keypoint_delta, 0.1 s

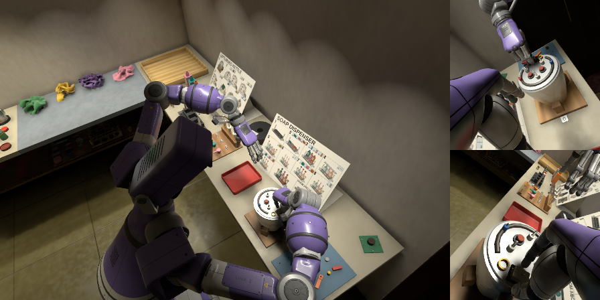R 114 970 548, 0 100 -1, -44 1 90, 14, tips 14 26 125, 16 68 126, 6 43 70, -10 41 62. L -3 887 782, 0 100 0, -63 0 78, 96, tips 15 12 123, 21 -106 124, 4 -106 125, -13 -107 122. Base. Camera 1151, -8 74 67, 99 11 0

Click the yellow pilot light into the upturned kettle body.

R500500500502500496498500504t500500500i500500500m500500501r500499504 L500500500t500500500i500500500m500500500r500500500 B500500500
